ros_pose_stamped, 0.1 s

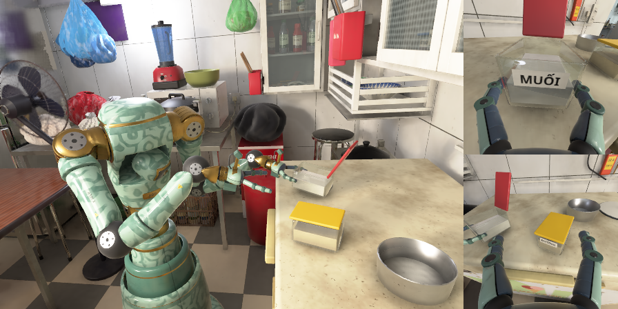R 419 182 146, 58 77 -26, 80 -60 0, 83, tips 0 -50 97, 0 49 97. L 329 411 53, 94 29 -16, 30 -95 1, 74, tips 0 42 97, 0 -43 97. Camera 884 -234 461, -77 53 -36, 59 80 -8
right_pose: {position: {x: 0.4194, y: 0.1824, z: 0.1461}, orientation: {x: -0.711, y: -0.354, z: -0.544, w: 0.271}}
right_gripper: {position: 0.0832}
right_thumb: {thumb_x: 0.0000, thumb_y: -0.0497, thumb_z: 0.0966}
right_index: {index_x: 0.0000, index_y: 0.0490, index_z: 0.0969}
left_pose: {position: {x: 0.3289, y: 0.4113, z: 0.0529}, orientation: {x: -0.753, y: -0.117, z: -0.641, w: 0.096}}
left_gripper: {position: 0.0738}
left_thumb: {thumb_x: 0.0000, thumb_y: 0.0420, thumb_z: 0.0971}
left_index: {index_x: 0.0000, index_y: -0.0427, index_z: 0.0965}

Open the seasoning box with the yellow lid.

right_pose: {position: {x: 0.4194, y: 0.1826, z: 0.1464}, orientation: {x: -0.710, y: -0.355, z: -0.544, w: 0.271}}
right_thumb: {thumb_x: 0.0000, thumb_y: -0.0491, thumb_z: 0.0965}
left_pose: {position: {x: 0.3226, y: 0.4402, z: 0.0507}, orientation: {x: -0.742, y: -0.173, z: -0.631, w: 0.143}}
left_gripper: {position: 0.0588}
left_thumb: {thumb_x: 0.0000, thumb_y: 0.0049, thumb_z: 0.0934}
left_index: {index_x: 0.0000, index_y: 0.0192, index_z: 0.0725}
